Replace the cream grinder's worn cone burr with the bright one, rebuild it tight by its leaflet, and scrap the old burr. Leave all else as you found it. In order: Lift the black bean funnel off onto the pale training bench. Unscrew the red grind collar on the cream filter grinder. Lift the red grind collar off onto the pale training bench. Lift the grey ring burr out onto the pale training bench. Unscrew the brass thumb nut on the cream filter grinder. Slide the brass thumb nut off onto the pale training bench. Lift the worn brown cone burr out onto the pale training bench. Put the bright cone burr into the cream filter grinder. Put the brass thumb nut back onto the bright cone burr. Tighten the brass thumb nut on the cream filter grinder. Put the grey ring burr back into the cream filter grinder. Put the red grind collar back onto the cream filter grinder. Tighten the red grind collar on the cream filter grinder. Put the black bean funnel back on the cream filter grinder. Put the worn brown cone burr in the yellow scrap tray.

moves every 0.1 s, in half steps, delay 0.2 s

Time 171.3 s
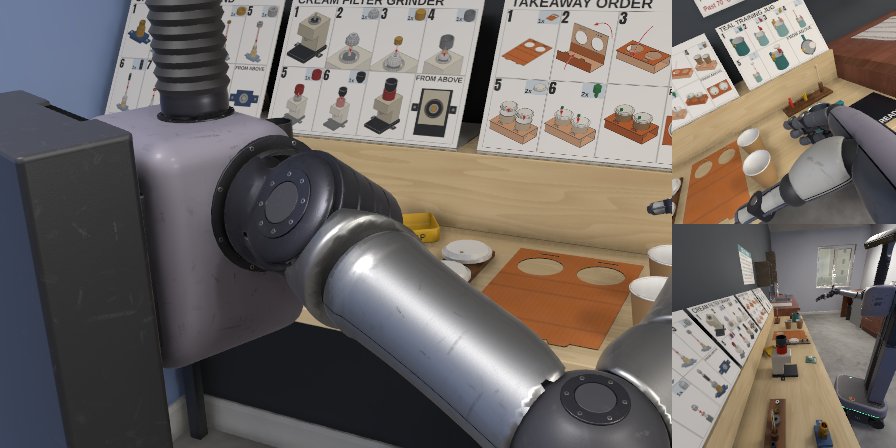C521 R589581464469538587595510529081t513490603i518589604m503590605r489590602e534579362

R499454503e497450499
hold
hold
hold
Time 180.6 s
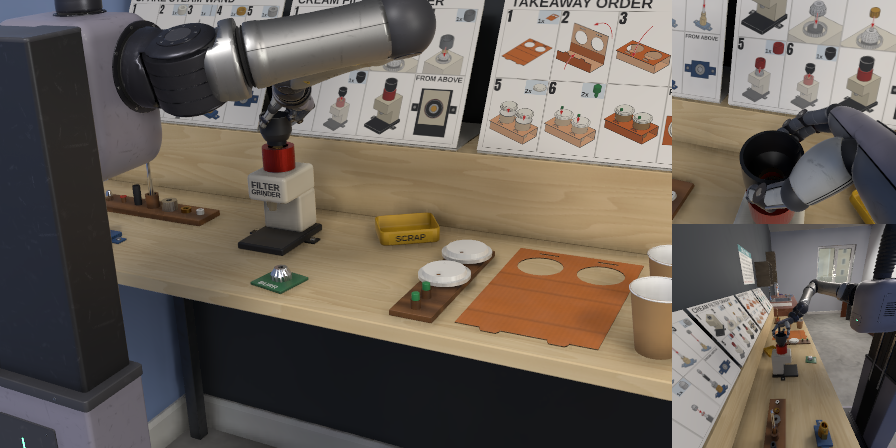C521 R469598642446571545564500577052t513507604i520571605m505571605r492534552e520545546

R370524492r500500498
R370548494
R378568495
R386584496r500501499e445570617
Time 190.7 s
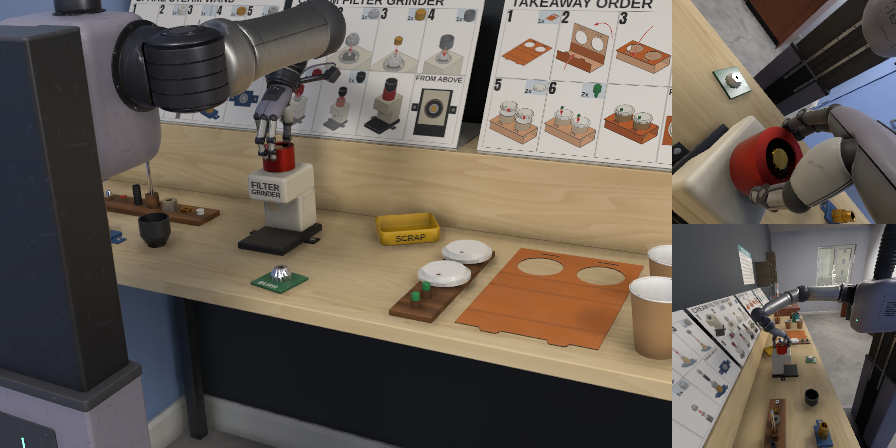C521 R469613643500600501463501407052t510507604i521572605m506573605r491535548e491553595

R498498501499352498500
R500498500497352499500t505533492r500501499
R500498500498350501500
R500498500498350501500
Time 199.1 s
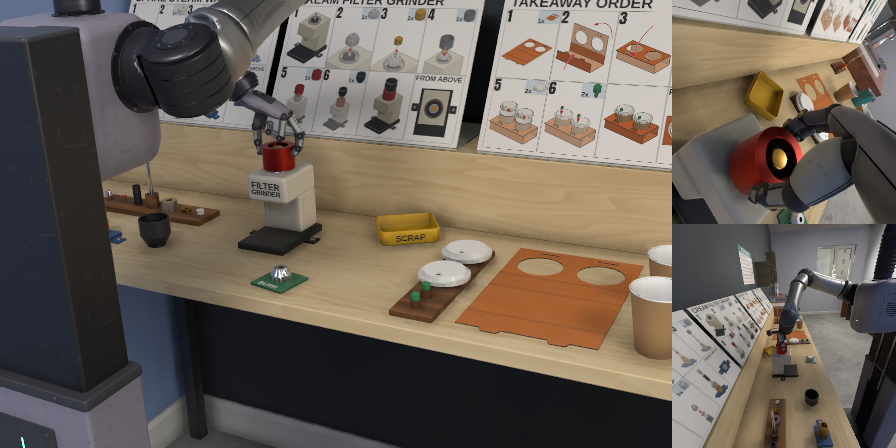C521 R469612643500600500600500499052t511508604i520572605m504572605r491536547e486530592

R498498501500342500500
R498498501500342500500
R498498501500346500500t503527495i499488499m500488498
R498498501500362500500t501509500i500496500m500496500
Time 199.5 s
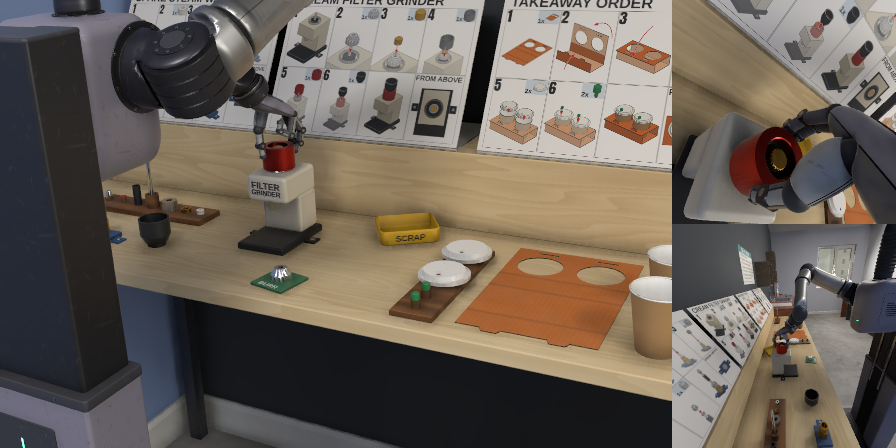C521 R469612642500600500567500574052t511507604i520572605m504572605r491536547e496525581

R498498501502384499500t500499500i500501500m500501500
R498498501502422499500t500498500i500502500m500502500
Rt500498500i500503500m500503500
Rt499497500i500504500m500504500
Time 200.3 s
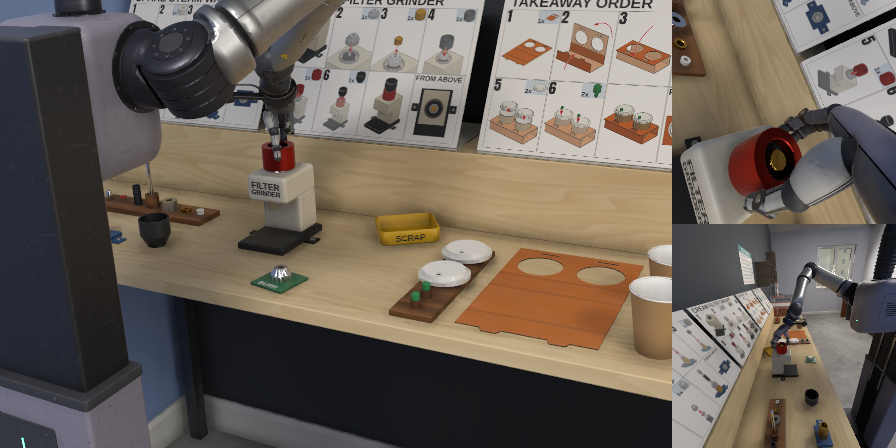C521 R469612643500600500500500600069t511499604i520580605m505580605r491536549e503522570

R497500499500504500500r500499503
R497500499500522500500r500500502e506512504
R497500499500548500500
R498500501500586500500
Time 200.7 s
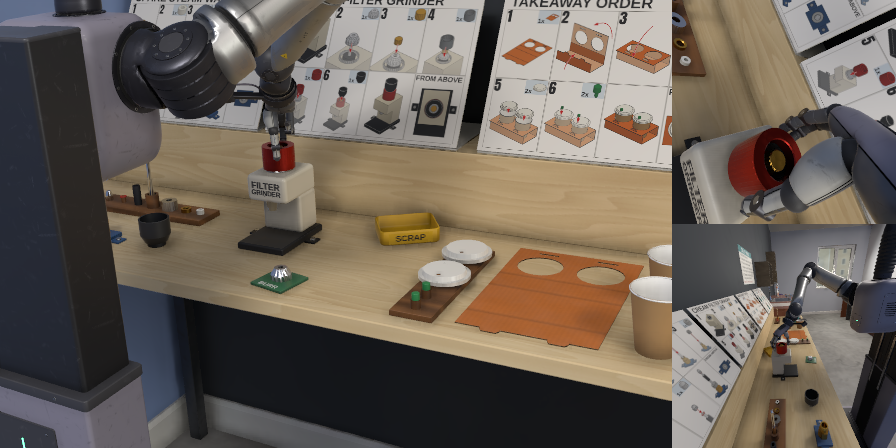C521 R469612643500600500502500600070t512498604i520580605m505580605r491534554e503523570

R498498501500618500500
R498498501502640499500
R498498501501650497500
R497498499501654497500e426524585
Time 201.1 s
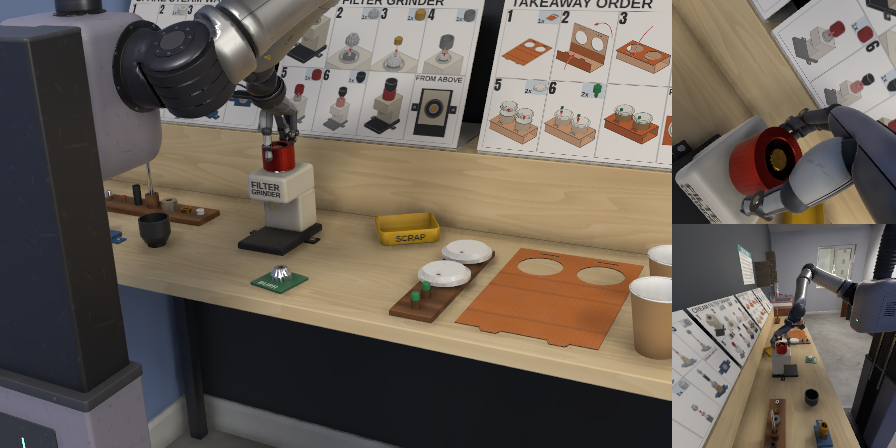C521 R469612643499600499553501585069t512498604i520580605m505580605r491534555e499524578

R495498498501656497500
R494498496499656498500
R494498496499656498500
R495498498499656498500
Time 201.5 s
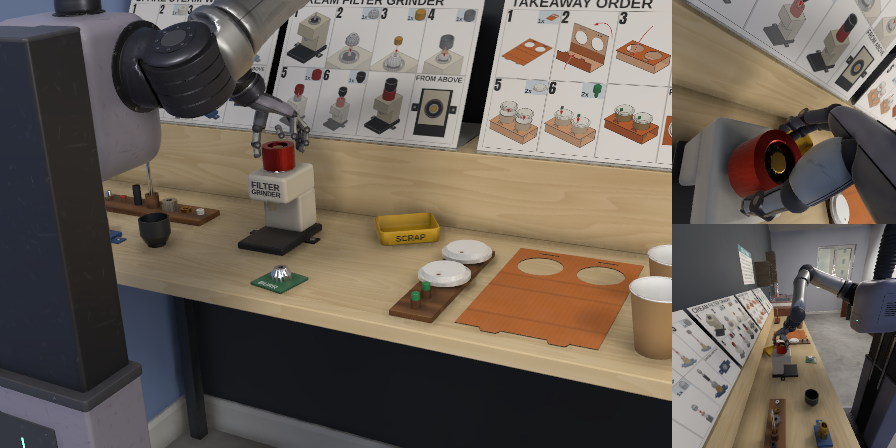C521 R469612643499600500596500529069t512498604i520580605m505580605r491534555e491527587

R495498498500656500500
R497500497500656500500
R497500497500654500500
R497500497498654501500
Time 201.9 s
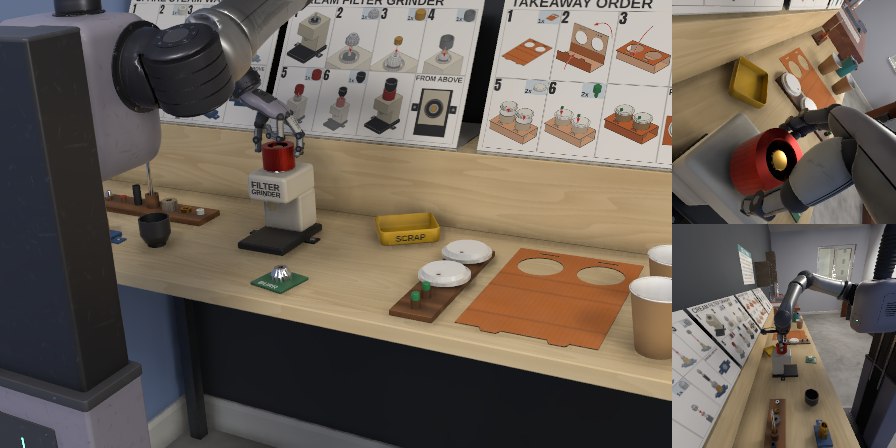C521 R469612643500600501585500448069t512498604i520580605m505580605r491534555e482534596

R497498499498654501500
R497498499500656500500
R499498498500656500500
R499498498500656500500
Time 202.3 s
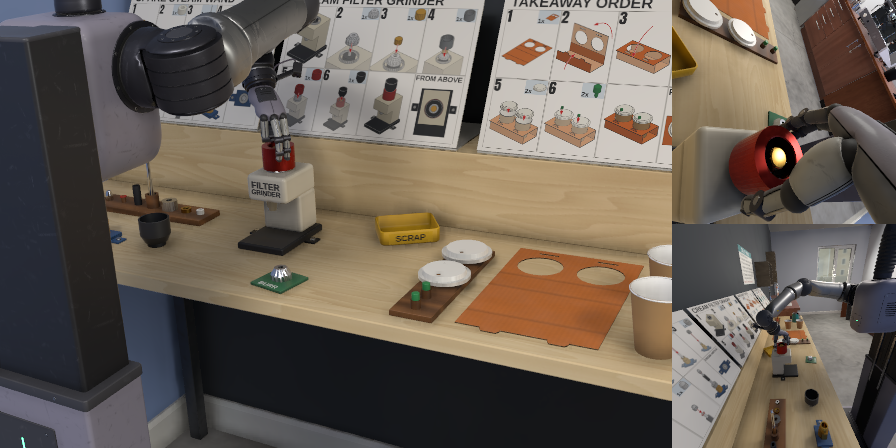C521 R469612643500600501519501402069t512498604i520580605m505580605r491534555e481543599

R499498498498656501500
R499498498498656501500e591502433
R499496498498656501500
R499496498500656500500e602498400
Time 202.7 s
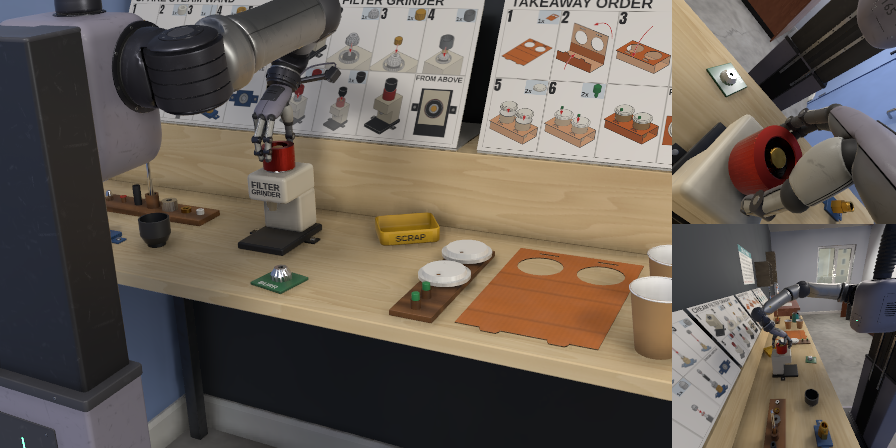C521 R469613643501600501440501420069t512498604i520580605m505580605r491534555e489546595

R497496499501652502500t500506500i500495500m500496500
R497496499502632504500t500507500m500495500
R496494500502606504500t500507500i500495500m500495500
R496496500502568504500t500506500i500495500m500495500
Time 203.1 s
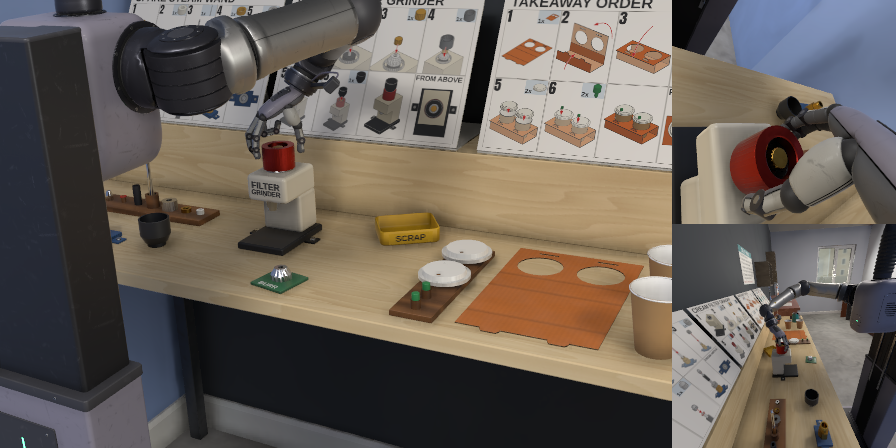C521 R469613643501600499401501489065t512501604i520578605m505578605r491534555e504546582

R496496500t500506500i500495500m500495500
Rt501501500i500495500m500495500
Rt502507500i500497500m500498499
Rt502520499i499491500m500492499r500500498
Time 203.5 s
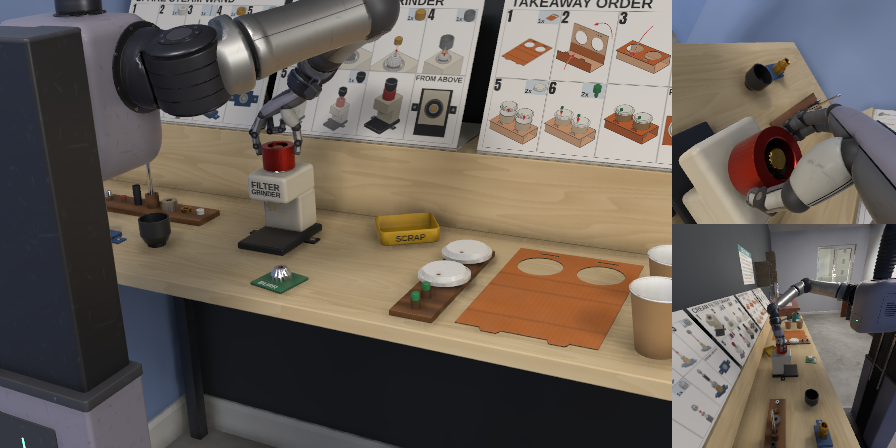C521 R469612643500600500404500527055t511505604i520573605m505573605r491534555e510543573

Rt503533495i498486499m500487497
Rt504536493i498483499m500485497r500500498
Rt504535492i498482498m500483497r500500498
R495498498499492498500r500500498
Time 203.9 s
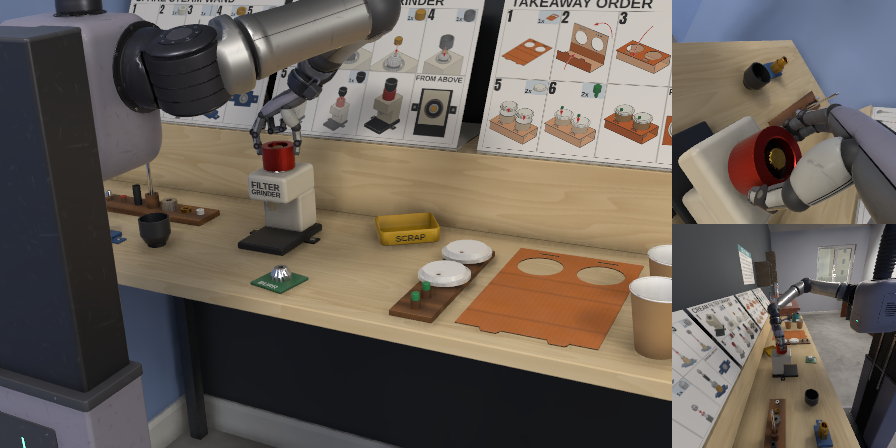C521 R469612643499600500404499527052t511507604i520572605m505572605r491534553e510543572

R495498498499476498500r500500498
R496498500499446498500r500500498
R496498500500406500500
R496498500500374500500r500501498
R497498497500356500500
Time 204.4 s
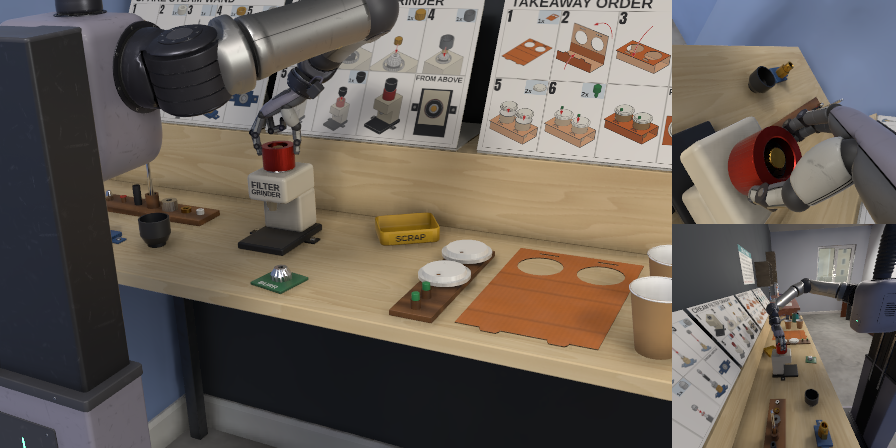C521 R469612643500600500401500512052t511507605i520572605m505572605r491534550e508545577

R497498497500348500500
R497498497498346501500t504534492r500501498
R497498497498344501500
R497498499498344501500
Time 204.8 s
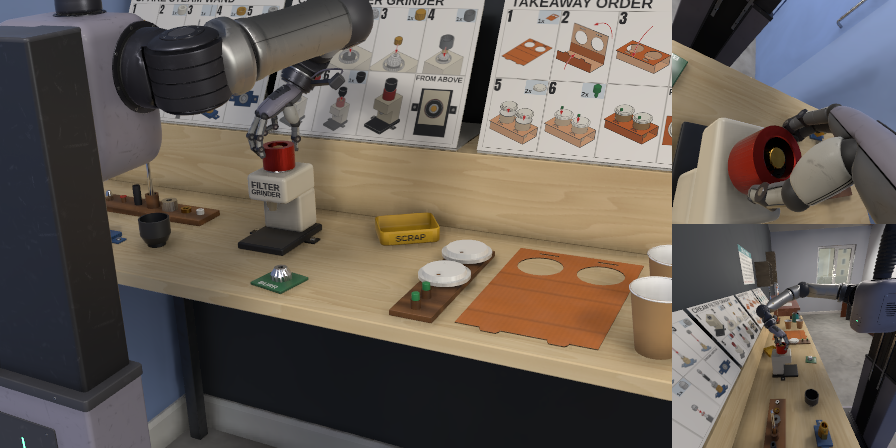C521 R469612643501600501419501441052t512508605i520572605m505572605r491535549e496549591

R497498499497344499500e426478541
R499498498499344498500e438456532
R499498498499344498500e454438514
R500498500499344498500
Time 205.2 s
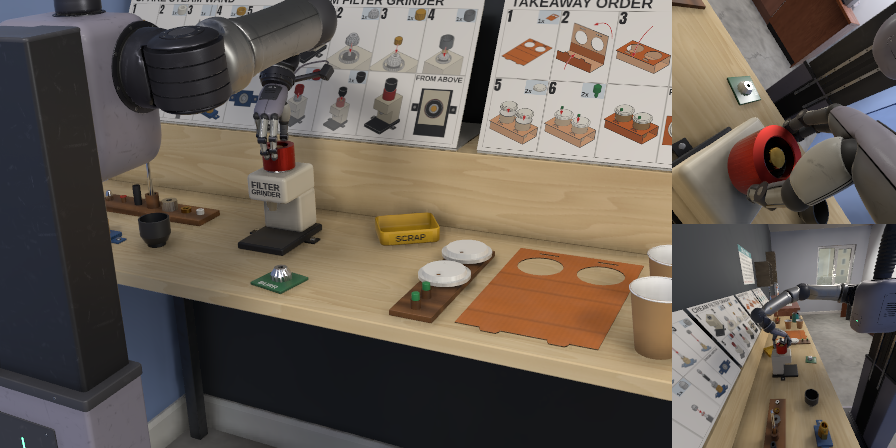C521 R468612643500600501489501401052t512507605i520573605m505572605r491536547e484547599

R502498499497344499500
R500498500497342499500
R501498502498342501500
R501498502500344500500
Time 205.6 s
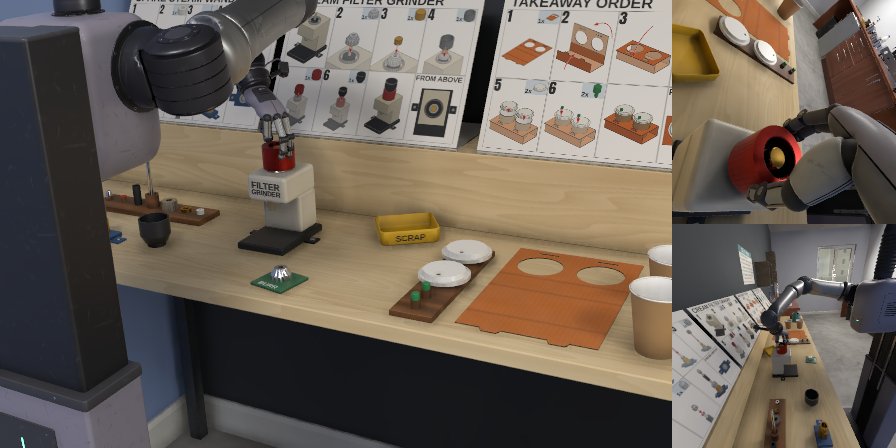C521 R468612642500600501558500419052t512508605i520573605m505572605r491536547e481540599

R501498502500344500500
R499498503500344500500
R499498503500344500500
R499498503500344500500
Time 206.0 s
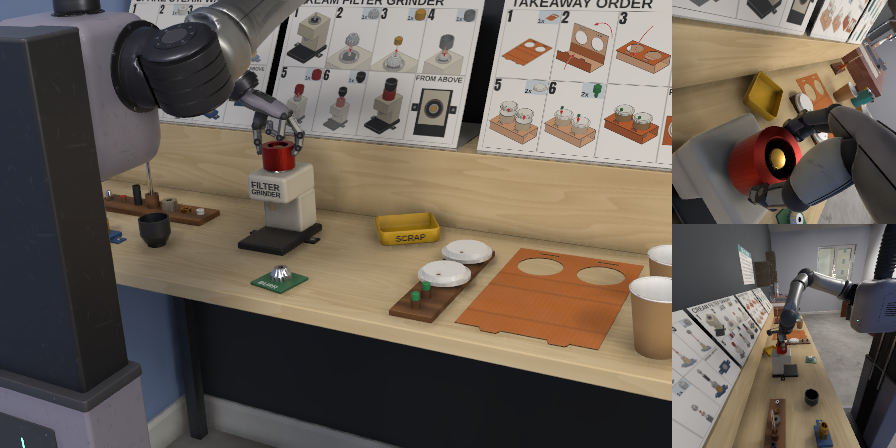C521 R469612642500600500600500499052t511507604i520572605m505572605r491536547e487529591

R496498502500344500500
R496498502500342500500
R496498502500352500500t501519498i499491500m500492499
R496498502501370502500t499500500i499500500m500500501
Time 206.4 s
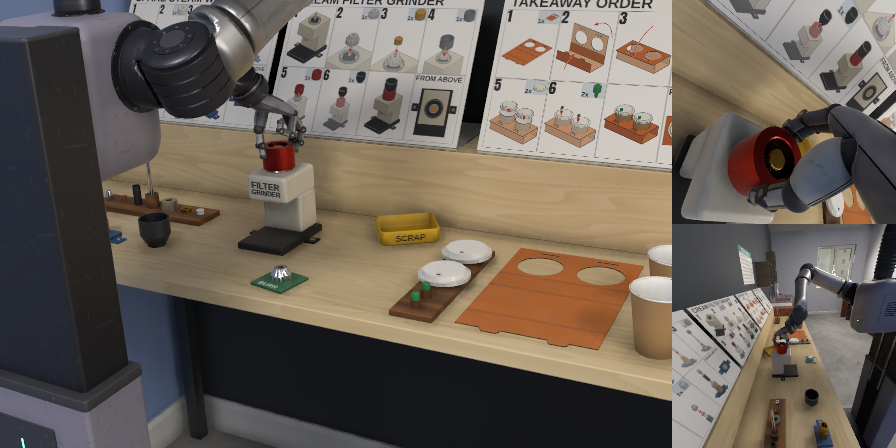C521 R469612642501600500575500566052t511506604i520571605m505571605r491536547e494525583

R496498502501402502500t499498500i500501500m500502500
R496498500501440502500t500498500i500503500m500503500
Rt500497500i500504500m500504500
Rt500492500i500507500m500507500r500499502
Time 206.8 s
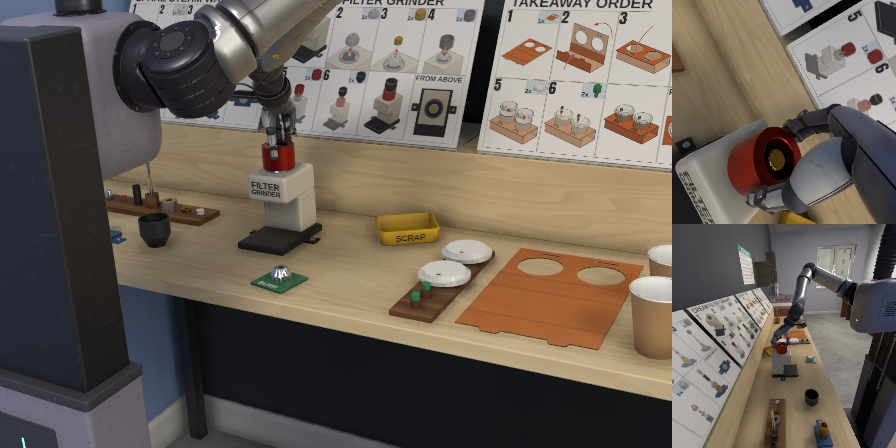C521 R469612643501600500513500599056t511504604i519573605m504573606r491536547e502523572

Rt501493500i500506500r500499504
Rt501497500i500503500m501504499r500499504
Rr500499505
R498500501500512500500r500499504
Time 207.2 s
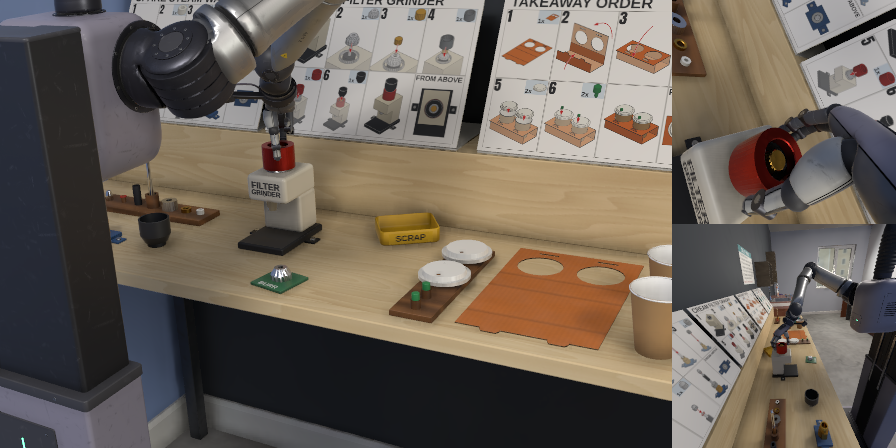C521 R469612642500600500500500600069t511497604i519580605m505579606r491535549e503522570

R498500501500534500500t501501500r500499503e503514507
R497500499500566500500r500500502
R497500499500604500500
R498498501500630500500
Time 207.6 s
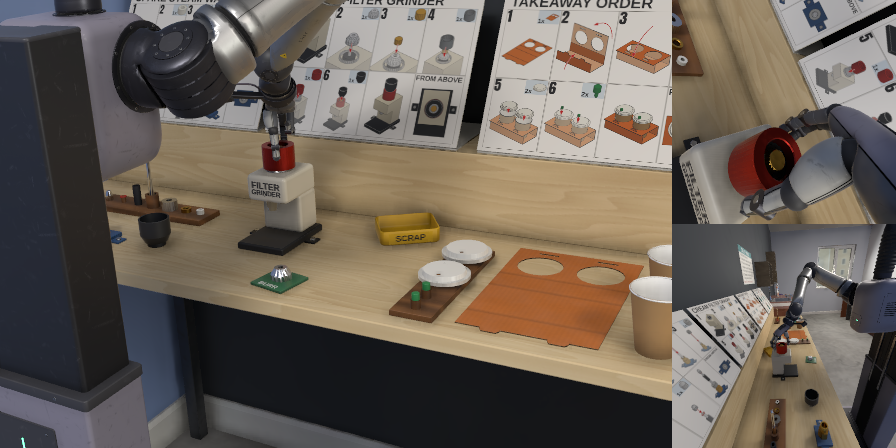C521 R469612643500600500509500600070t512498605i519580605m505581605r491534554e503524571

R496498502501646497500
R496498502501652497500
R496498500501656497500e426528585
R497498497499656498500
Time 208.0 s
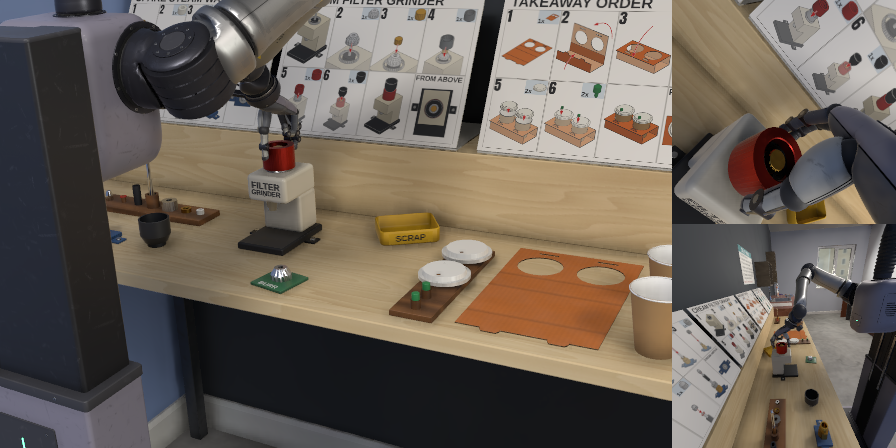C521 R469612643499600500569501573069t513498605i519580605m506581605r491534555e494525583

R496498495499656498500
R496498495499656498500
R495498498499656498500
R495498498499656498500
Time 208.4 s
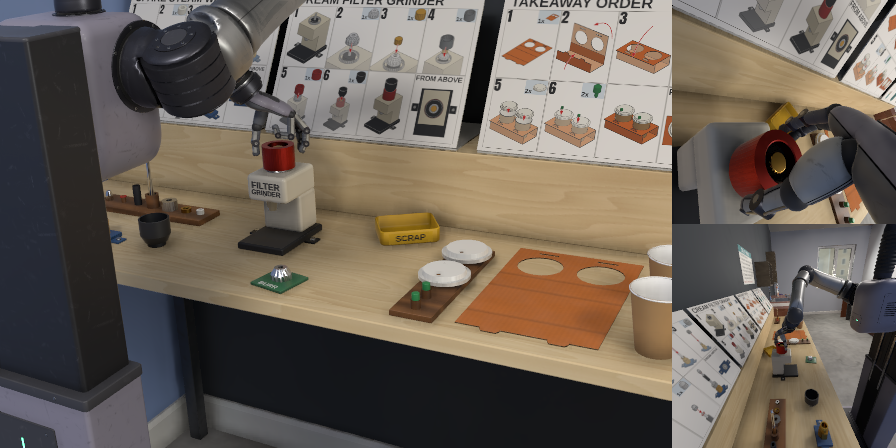C521 R469612643499600500600501498069t513498605i519580605m506581605r491534555e485531593

R495498498500654500500
R497498497500654500500
R497500499500654500500
R499500498498656501500
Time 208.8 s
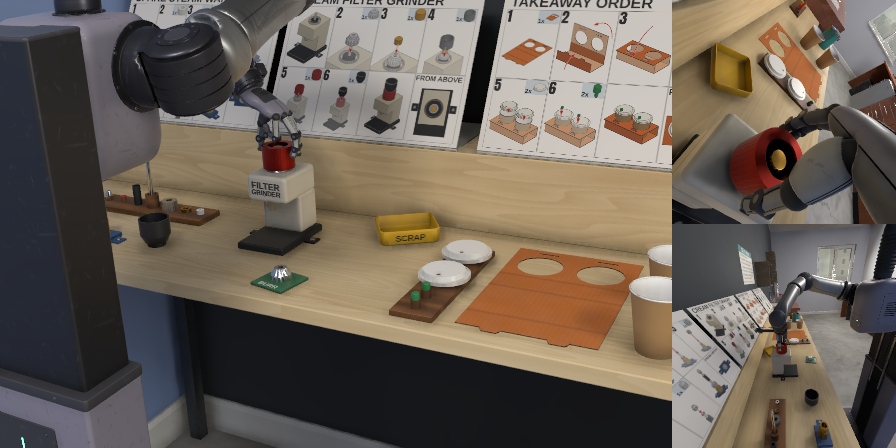C521 R469612643500600501565500424069t513498605i519580605m506581605r491534555e481540599

R499500498498656501500
R499498498500656500500
R500498500500656500500
R499498498500656500500
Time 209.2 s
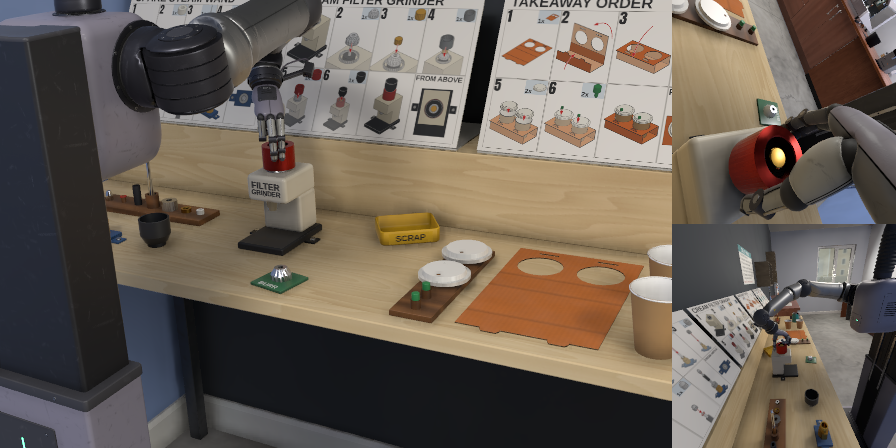C521 R469612643500600500498500400069t513498605i519580605m506581605r491534555e483545599

R499496498498656501500e596498425
R499496498498656501500e603502406
R497496499501656502500
R497496499501644502500t500505500i500496500m500495500
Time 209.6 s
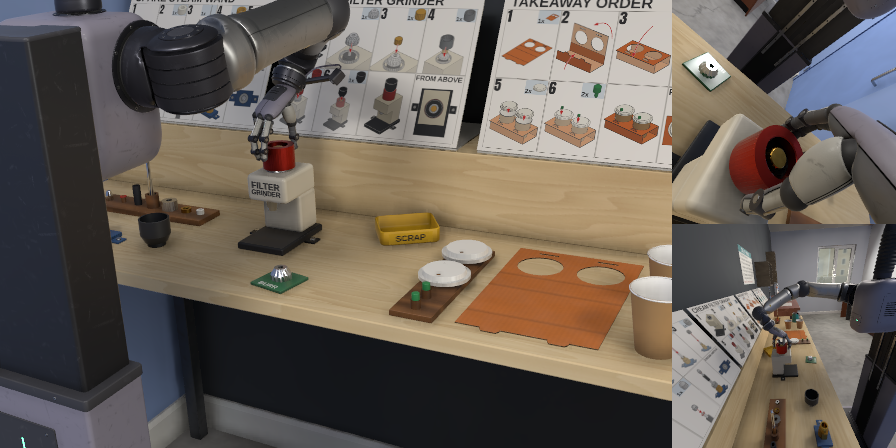C521 R469612643501600500418501442069t513498605i519580605m506581605r491534555e498546588

R496494500502620504500
R495494498502586504500i500496500m500495500
R495496498501550502500t500504500i500496500m500495500
Rt500504500i500496500m500495500
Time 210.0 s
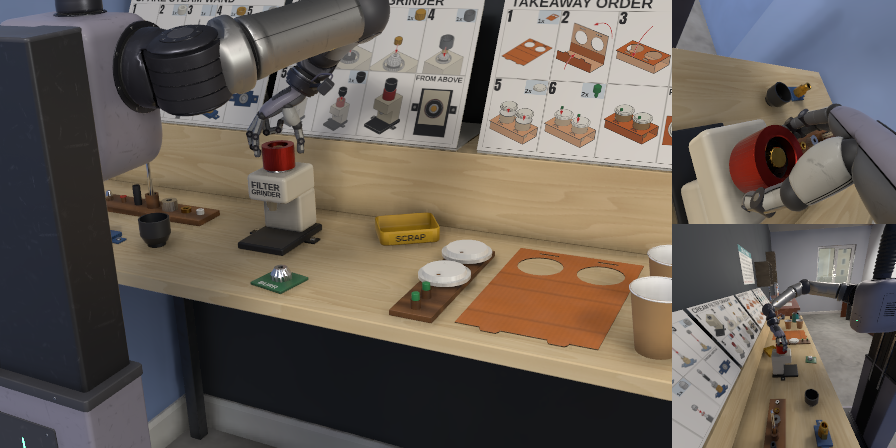C521 R469612643501600499401501512061t513502605i519577605m506576605r491534555e509543575

Rt500504500i501496500m500495500
Rt500499500i501496500m499500500
Rt501506500i500498500m500497500
Rt501520499i499492500m500491499r500500498
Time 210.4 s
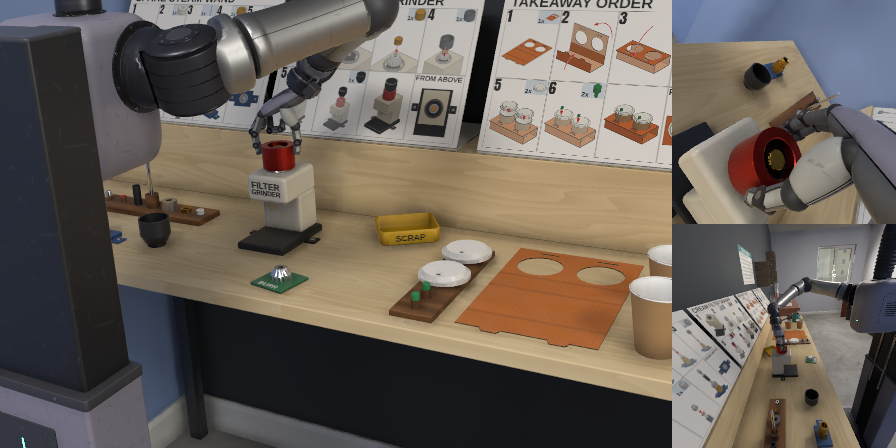C521 R469612643500600499404500528056t512504604i520573605m505573605r491534555e510542573

Rt502533495i498486499m500485497
Rt503534493i499484498m500484496r500500498
R497500499t503534492i499483498m500483496r500500498
Rr500500498
Ri498483498r500500498
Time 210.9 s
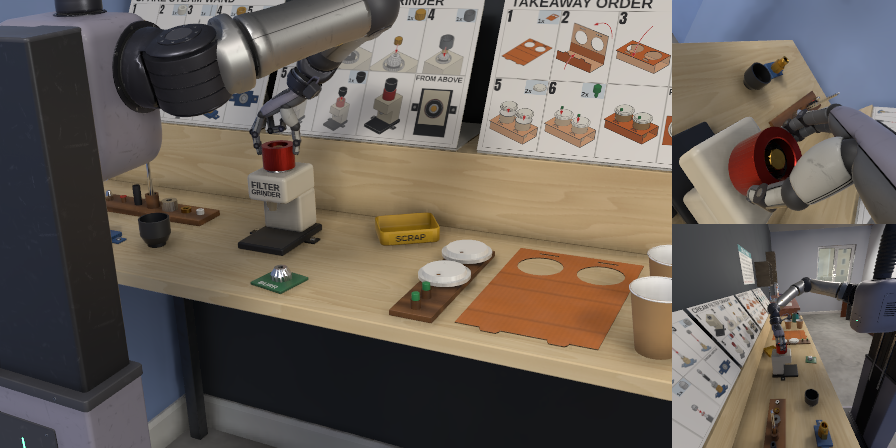C521 R469612643500600500404500528052t512507605i521572605m505572605r491534553e510542573

Rr500500498
hold
Rr500501498
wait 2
R497498499502490499500r500501498
R497498499502472499500
R497498499500436500500
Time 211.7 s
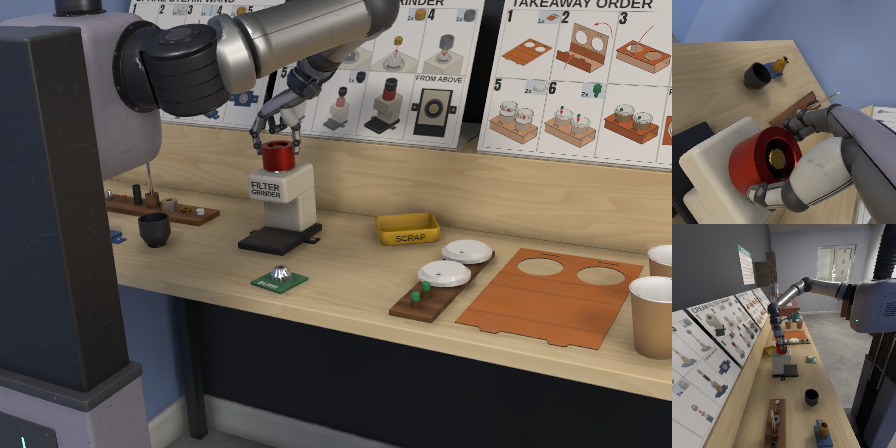C521 R469612643500600500404500527052t512507604i520572605m505572605r491535549e510542573

R497498499500398500500
R498498501500372500500
R497498499500358500500
R497498499500354500500
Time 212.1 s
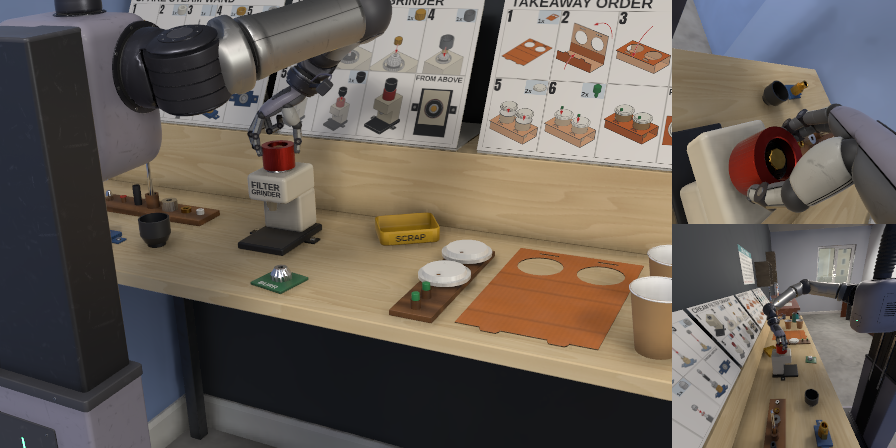C521 R469612643501600500401501484052t512507604i520572605m505572605r491536547e505546581

R499498498498350501500
R499498498498350501500
R499498498497350499500
R497498499499350498500
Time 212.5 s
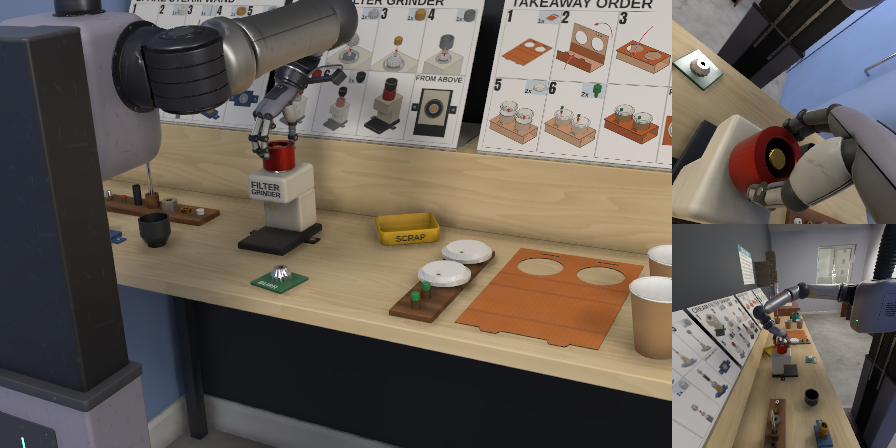C521 R469612643500600501434501425052t513507604i520572605m505572605r491536547e495549591

R497498499499352498500e442462528
R499498498499352498500e451440517
R500498500497350499500
R500498500497350499500
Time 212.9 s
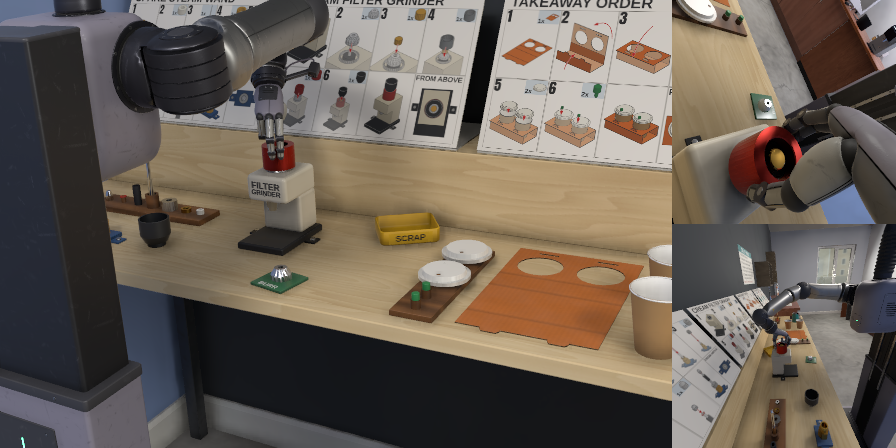C521 R469612643500600501518501402052t513507604i520572605m505572605r491536547e482545599

R500498500497350499500
R500498500498350501500
R500498500498350501500
R500498500500352500500
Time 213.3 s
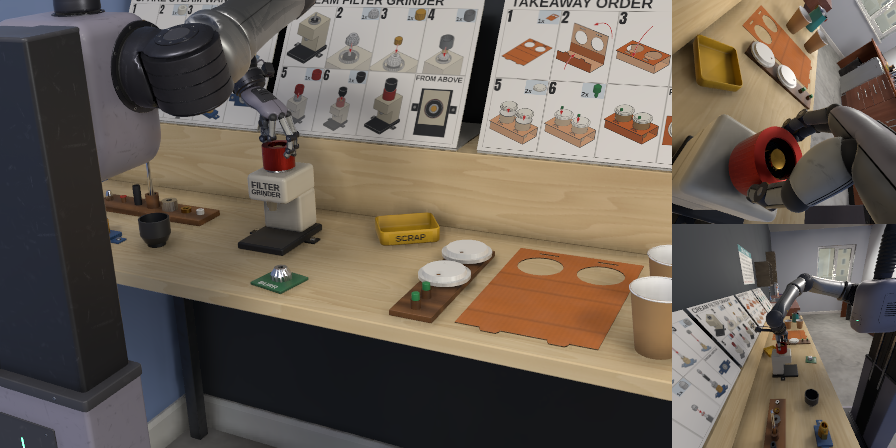C521 R469612643500600500577500436052t512507604i520572605m505572605r491536547e481538598

R500498500500352500500
R500498500500352500500
R500498500500350500500
R500498500500350500500
